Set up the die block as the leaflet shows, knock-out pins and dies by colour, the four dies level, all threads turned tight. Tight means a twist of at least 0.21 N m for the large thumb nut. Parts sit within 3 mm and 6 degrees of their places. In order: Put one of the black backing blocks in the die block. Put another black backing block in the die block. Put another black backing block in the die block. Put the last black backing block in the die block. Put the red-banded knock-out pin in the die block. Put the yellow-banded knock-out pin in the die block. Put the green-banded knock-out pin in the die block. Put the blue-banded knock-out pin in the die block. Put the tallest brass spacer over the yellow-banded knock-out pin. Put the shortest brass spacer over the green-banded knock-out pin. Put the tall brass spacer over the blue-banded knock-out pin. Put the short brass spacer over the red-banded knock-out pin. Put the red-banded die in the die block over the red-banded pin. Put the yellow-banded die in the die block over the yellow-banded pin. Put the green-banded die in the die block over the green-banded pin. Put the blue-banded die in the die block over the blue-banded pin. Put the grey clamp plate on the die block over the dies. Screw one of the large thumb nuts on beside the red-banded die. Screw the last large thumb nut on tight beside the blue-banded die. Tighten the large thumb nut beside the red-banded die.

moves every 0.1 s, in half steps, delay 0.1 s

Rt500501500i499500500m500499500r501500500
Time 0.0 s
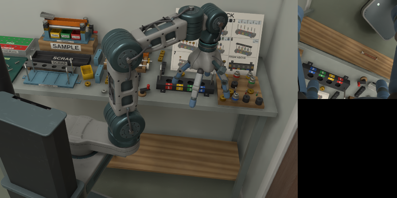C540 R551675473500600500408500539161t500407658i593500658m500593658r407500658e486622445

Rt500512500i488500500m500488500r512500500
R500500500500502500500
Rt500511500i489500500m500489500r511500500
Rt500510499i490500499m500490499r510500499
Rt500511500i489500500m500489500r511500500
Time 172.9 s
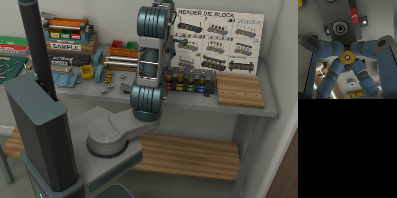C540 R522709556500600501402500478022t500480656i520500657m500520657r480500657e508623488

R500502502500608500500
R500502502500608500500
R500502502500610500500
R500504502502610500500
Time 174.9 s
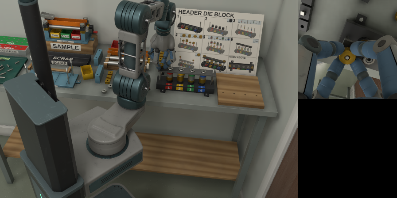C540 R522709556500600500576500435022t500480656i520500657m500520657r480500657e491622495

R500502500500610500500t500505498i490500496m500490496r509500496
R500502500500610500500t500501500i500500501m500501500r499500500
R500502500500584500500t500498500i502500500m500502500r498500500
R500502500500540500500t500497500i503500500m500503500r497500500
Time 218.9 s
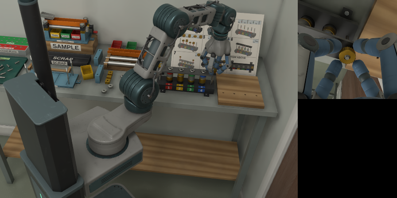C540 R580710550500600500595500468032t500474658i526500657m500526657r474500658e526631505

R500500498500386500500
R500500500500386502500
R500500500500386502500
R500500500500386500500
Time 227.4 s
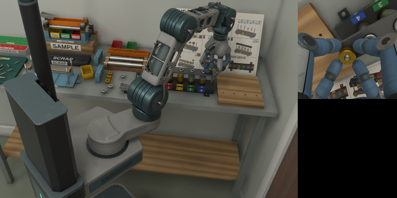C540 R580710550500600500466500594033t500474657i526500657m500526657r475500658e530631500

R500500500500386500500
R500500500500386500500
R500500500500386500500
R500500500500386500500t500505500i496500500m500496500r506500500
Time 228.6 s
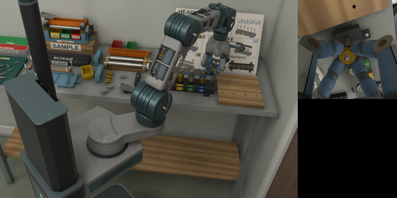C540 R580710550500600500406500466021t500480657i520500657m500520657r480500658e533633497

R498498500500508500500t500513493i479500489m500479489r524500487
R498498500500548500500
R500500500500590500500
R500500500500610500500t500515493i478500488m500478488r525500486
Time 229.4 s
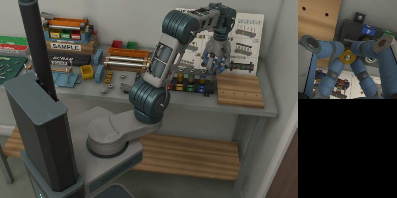C540 R580710550500600500434500575021t500480656i520500657m500520657r480500657e531632499

R498498500500614500500i471500482
R498498500500614500500
R500498500498612500500
R500498500498612500500
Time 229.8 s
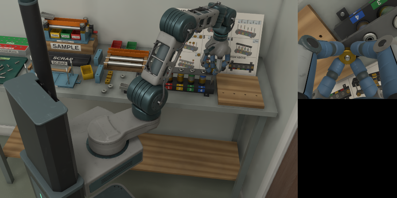C540 R580710550500600500513500599021t500480656i520500656m500520656r480500657e529631501

R500498500500614500500
R500498500502614500500
R500498500500614500500
R500498500500614500500
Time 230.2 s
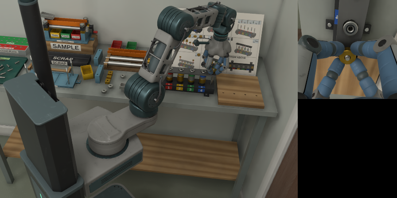C540 R580710550500600500583500556021t500480656i520500656m500520656r480500657e527631503

R500498500500614500500
R500498500500614500500
R500498500500614500500
R500498500500614498500
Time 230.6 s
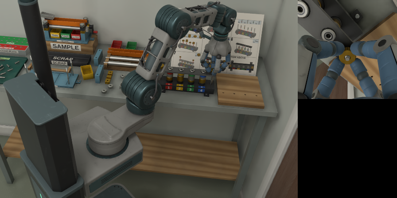C540 R580711550500600500597500474021t500480656i520500656m500520656r480500657e525631506

R500498500500614498500t500517491i474500484m499474484r529500482
R500498500500614500500t500518490i472500483m499473483r531500481
R500498500500616500500t500519490i471500482m499471482r532500480
R500498500500616500500t500517491i474500484m499474484r529500482
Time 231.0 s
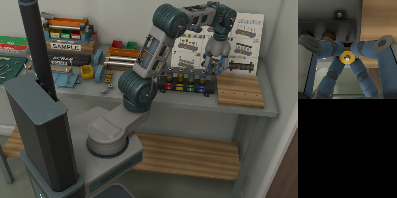C540 R580711550500600500544500410021t500480656i520500656m500520656r480500657e523631508

R500500500500614498500t500511495i482500491m499482491r520500490
R500500500500614498500t500504498i494500497m500494497r507500497
R500500500500608500500t500499500i501500500m500501500r499500500
R500500500500570500500t500497500i503500500m500503500r497500500
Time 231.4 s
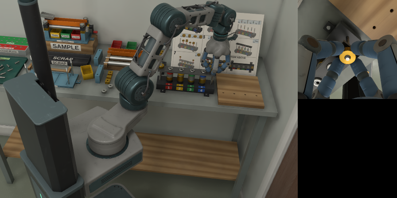C540 R580710550500600500464500407024t500479657i522500657m500522657r479500658e522632510

R500500498500526500500
hold
hold
R500500500500452500500
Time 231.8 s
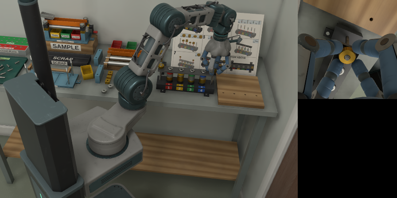C540 R580710550500600500454500411028t500477657i524500657m500524657r477500658e521632510

R500500500500402500500r497500500
R500500500500384500500t500499500i501500500m500501500
R500500500500382500500
R500500500500382500500t500498500
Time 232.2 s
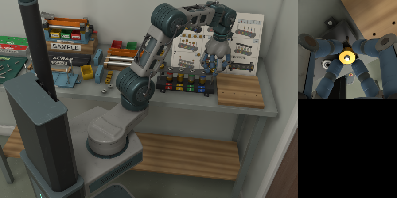C540 R580711550500600500531500405029t500476657i524500657m500524657r474500658e523631508

R500500500500382500500t500498501i501500501m500501501e513498483
R500498500500382500500m500501501
R500498498500382502500
R498500500500382502500i501500500m500501500
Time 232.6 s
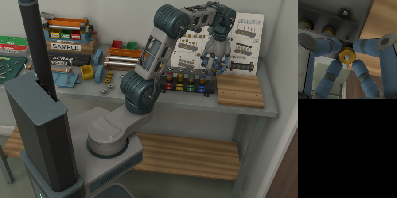C540 R580710550500600500593500464033t500474658i525500658m500525658r474500658e525631505

R500502500500382500500
R502500500500382500500
R500498500500382500500
R500500500500384500500
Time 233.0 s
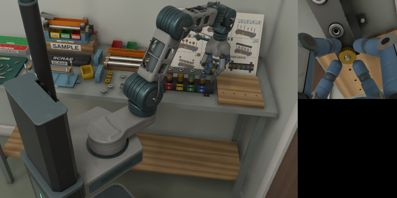C540 R580710550500600500587500549033t500474658i526500658m500526657r474500658e527631503

R500500500500384500500t500505500i495500500m500495500r506500500
R500500500500382500500
R500500500500390500500t500505500i495500500m500495500
R500500500500432500500t500506500i495500500m500495500
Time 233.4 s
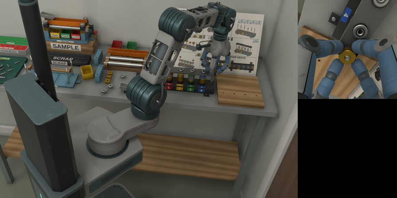C540 R580710550500600500520500598026t500478658i523500658m500523658r478500658e529631501

R500500500500476500500t500505498i493500497m500493497r508500497
R500500500500496500500t500512493i481500490m500481490r520500489
R500500500t500515491i476500486m500476486r526500485
R500498500500508500500i478500487r524500486
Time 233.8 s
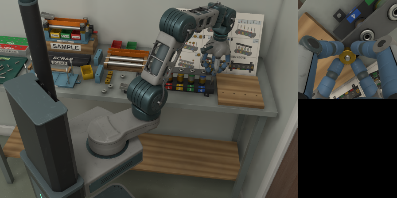C540 R580711550500600500509500600022t500480657i520500657m500521657r480500657e529631500

R500498500500540500500t500515492i477500487m500476486r525500486
R500498500500576500500t500517491i474500484m500473484r528500483
R500498500500594500500t500519490i471500482m500470482r531500481
R500498500500598500500t500517491i473500483m500472483r529500483
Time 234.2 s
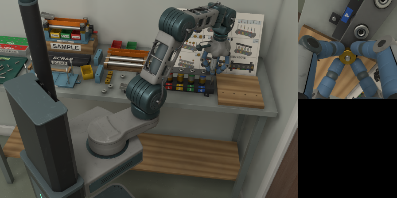C540 R580711550500600500553500585021t500480656i520500657m500520657r480500657e528631502

R500498500500598500500t500518490i471500482m500471482r530500481
R500498500500594500500t500519489i470500481m500469481r531500480
R500500500500472500500m500469480
hold
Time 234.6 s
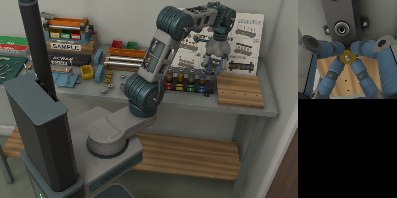C540 R580711550500600500579500561021t500480656i520500657m500521657r480500657e528631503

hold
hold
hold
R500500502500516500500
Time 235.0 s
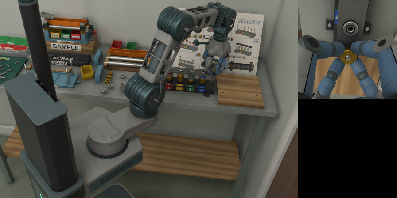C540 R580711550500600500571500570021t500481656i521500657m500521657r481500657e528631502

R500500502500528500500
R500500502500522500500
hold
hold
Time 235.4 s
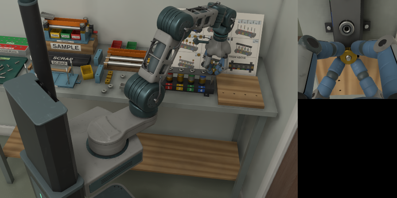C540 R580711550500600500581500559021t500481656i521500657m500521657r481500657e527631502

R500500502500516500500t500518491i468501480r529501482
R500500502500530500500
R500500502500522500500i468501480m500468479r530501482
hold
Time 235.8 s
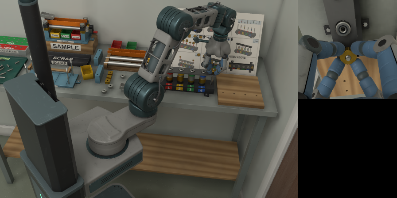C540 R580711550500600500588500548021t500481656i520500657m500521657r481500657e527631503

R500500500500502500500
Ri469501480m501469480r530501481
R500500500500504500500
R500500500500518500500
R500500500500530500500
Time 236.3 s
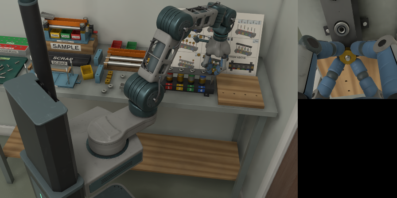C540 R580711550500600500590500543021t500481656i520500657m500520657r481500657e527631503

R500500500500524500500
hold
Ri469501480m501469480r531501480
Ri469501480m501469480r531501480
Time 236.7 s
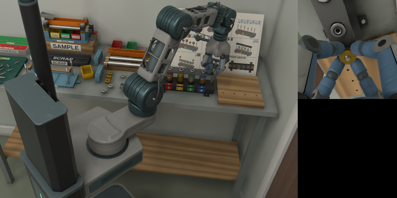C540 R580711550500600500594500534021t500481656i520500657m500520657r481500657e527631503

Rt500514493i476501486m501476486r524501486
R500500500500504500500t500505498i491500496m500491496r508500496
R500500500500506500500t500499500i501500500m500501500r499500500
Rt500497500i503500500m500503500r497500500
R500500500t500495500i505500500m500504500r496500500
hold
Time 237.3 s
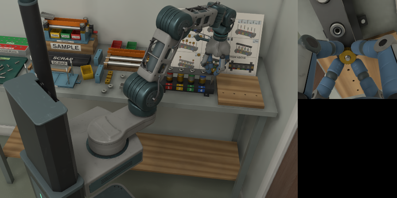C540 R580711550500600500595500532026t500478657i523500657m500523657r478500657e527631503

Rt500498500r496500500
R500496500t500498500m500502500
R500484500i501500500m500502500r497500500
R498468500500490500500t500498501i501500500
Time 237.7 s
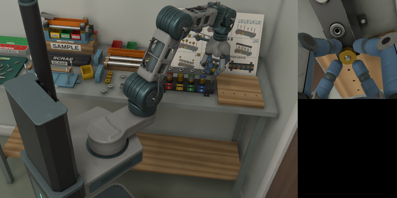C540 R580710550500600500595500532032t500475657i526500657m500526657r474500657e527631503

R488458501500452500500
R474456504500410500500
R453464507500392500500
R439474508500390500500
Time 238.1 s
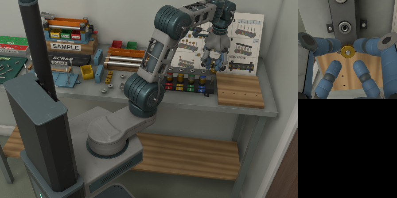C540 R576701551500600501571499570035t500473657i527500657m500527657r473500657e523628500

R433482507498388500500i501500500
R431486507498388500500
R431488509500390502500
R431488509500390502500
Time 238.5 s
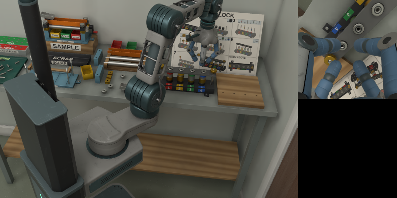C540 R562697552501600500496500600035t500473658i527500657m500527657r473500657e516625495

R431490507498388500500
R429492507498388500500
R429494509500388502500
R431494509500390502500
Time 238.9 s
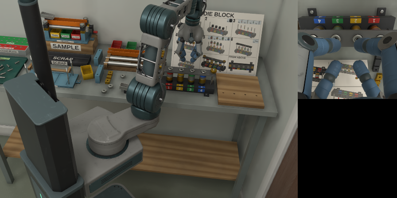C540 R546695554501600500423501564035t500473658i528500657m500527657r473500657e511624490

R431496509500390500500
R431496509500388500500
R431500509500388502500
R435508507500390502500
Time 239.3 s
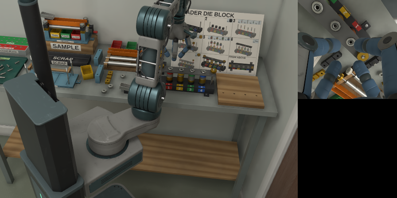C540 R531695555501600500401501485035t500473658i528500657m500527657r473500657e508623487

R449528506500390500500
R468546504500396500500
R486554501500436502500
R496550500500478502500
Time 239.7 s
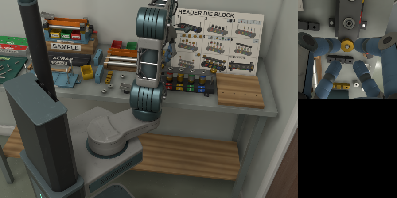C540 R522702556500600500439500421035t500473658i528500657m500527657r473500657e508623487

R500540500
R502530500t500505500i496500500m500496500r505500500
R502516498
R500504500500502500500t500505500
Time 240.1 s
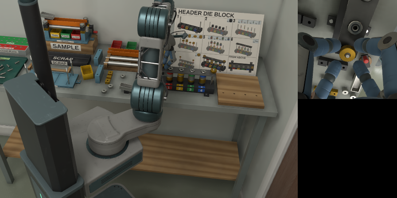C540 R522710556500600500442499418032t500475658i526500657m500526657r474500657e509624489

Rt500505500i496500500m500496500r505500500
R500500500t500501500i496500500m500496500r505500500
Ri496500500r505500500
Rt500505498i495500498m500495498r506500498
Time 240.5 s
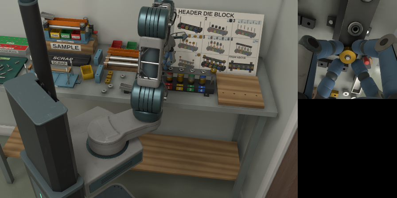C540 R521710556500600500442500419025t500478658i523500657m500522657r479500658e509624489

R500500500500508500500t500514493i483500491m500483491r518500490
R500500500500548500500t500518491i478500487m500478487r523500486
R500500498500592498500t500516492i479500488
R500500498500612498500t500516491i478500487m500477487r523500486
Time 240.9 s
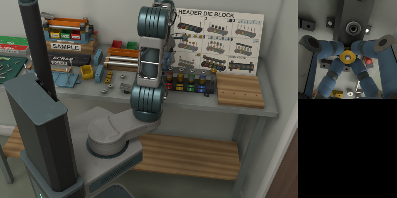C540 R522710556500600500424500435021t500480657i521500656m500520656r480500657e508623489

R500498500500614500500t500518490i475500485m500475485r526500484
R500498500500614500500t500520489i472500483m500472483r529500482
R498498500500616500500t500521489m500471482r530500481
R498498500500616500500i471500482
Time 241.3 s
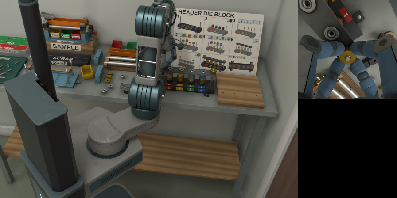C540 R522710556500600500401500515021t500480657i521500656m500520656r481500657e506623490

R498498500500614500500
R498498500500614500500
R498498500500616500500
R498498500500616500500
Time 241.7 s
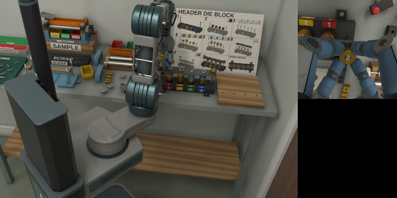C540 R522710556500600500447500585021t500480657i520500656m500520656r481500657e503623490

R498498500500614500500
R498498500500614500500
R498498500500614500500
R498498500500614500500
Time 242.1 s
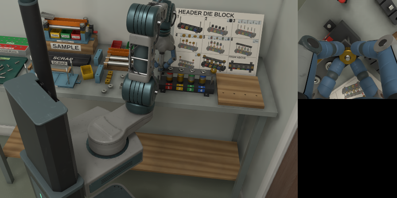C540 R522710556500600500530500595021t500480657i520500656m500520656r481500657e500622491

R498498502500616500500
R500498502500616500500
R500498502500614500500
R500498502500614500500e486500505
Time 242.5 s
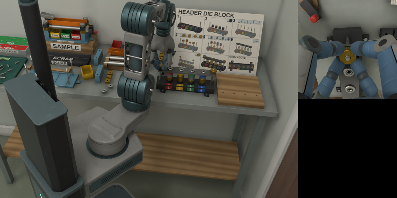C540 R522710556500600500592500539021t500480657i520500656m500520656r481500657e495622493

R500498500500616500500
R500498500500616500500
R500498500500616498500
R500498500500614498500
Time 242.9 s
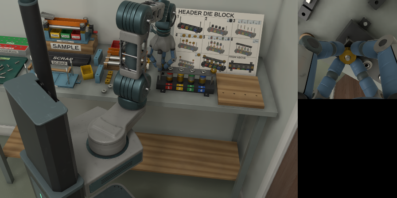C540 R521711556500600500590500456021t500481657i520500656m500520656r481500657e491622495

R500498500500614500500t500515492i478500487m500477487r523500486
R500498500500616500500t500505497i492500496m500492496r508500496
R500498500500608498500t500499500i501500500m500501500r499500500
R500498500500568498500t500497500i503500500m500503500r497500500
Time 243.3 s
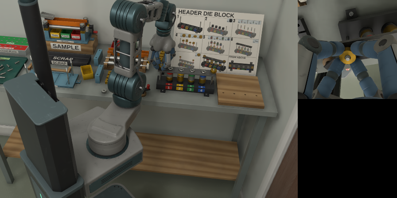C540 R521710556500600500526500403022t500480657i521500656m500521656r480500657e487622498

Rt500497500i503500500m500503500r497500500
R500500500500504500500
R500500500
Rt500499500i499500500r498500500
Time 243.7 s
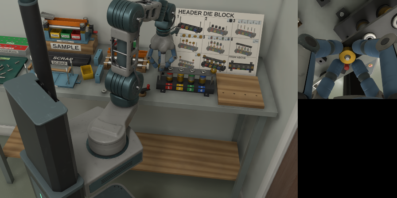C540 R521710556500600500505500400028t500477657i524500657m500524657r477500657e486622498

R500500498500492500500t500498500i501500500m500501500r498500500
R500500500500458500500t500498501i501500501m500501501
R500500500500422500500
R500500500500404500500i501500501m500501501
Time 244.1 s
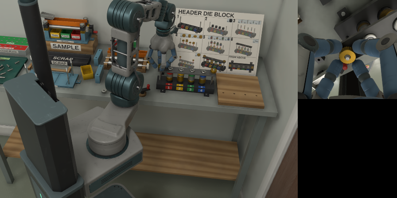C540 R521710556500600500526500404031t500475657i525500657m500525657r475500657e487622497

R500500500500400500500r499500500
R500500500500400502500
R500500498500400502500
R502500498500400500500
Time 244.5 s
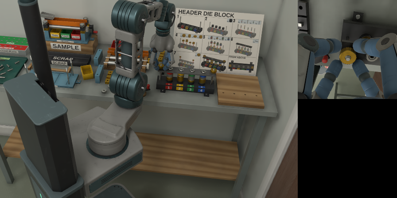C540 R521710556500600500585500447032t500474658i526500658m500526658r474500657e491622495

R500500500500400500500e525500488
R500500500500400500500
R502500500500402500500t500506500i495500500m500494500r504500500
R500498500500402500500
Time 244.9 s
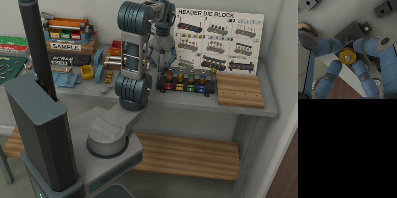C540 R522710556500600500598500519032t500474658i526500658m500525658r474500657e496622493

R500500500500408502500t500506500i495500500
R500500500500442502500t500501499i494500499m500499499r504500500
R500500500500478500500t500505498i494500497m500493497r505500498
Rt500513494i482500491m500481491r516500492
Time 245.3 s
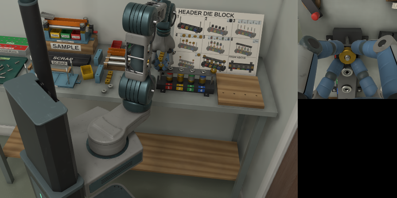C540 R521710556500600500575500567025t500478658i521500658m500522658r478500658e498622492

Rt500521489i472500483m500470483r527500484
Rt500522487i469500480m500467479r531500480
Rm500468480r530500482
Rt500521488i470500481
R502496498
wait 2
R502496498500534500500
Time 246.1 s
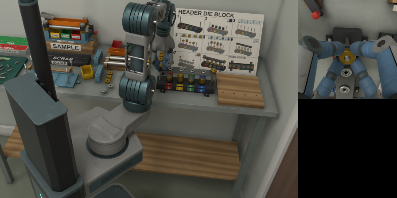C540 R521711556500600500574500567021t500481657i519500657m500520657r480500656e498622492

R502496498500568500500
R500496498500580500500
R500496498500582500500
R500496498500582500500
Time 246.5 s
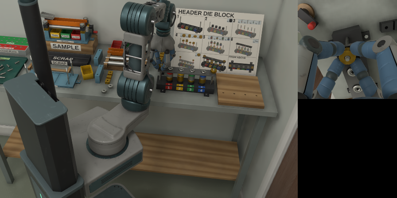C540 R521711556500600500596500527021t500481657i519500657m500520657r480500656e495622493

R500496498500582500500
R500496498500582500500
R500496498500582500500
R500496498500582500500
